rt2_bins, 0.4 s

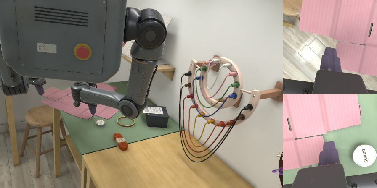R 422 -57 46, 30 -17 -94, -49 -87 0, 0. L 605 269 45, 30 -17 -94, -49 -87 0, 0. Base. Camera -748 -139 722, 90 -13 -42, -8 -99 13

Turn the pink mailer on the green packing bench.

0 128 129 106 128 128 128 254 126 127 105 128 128 128 255 128 128 128
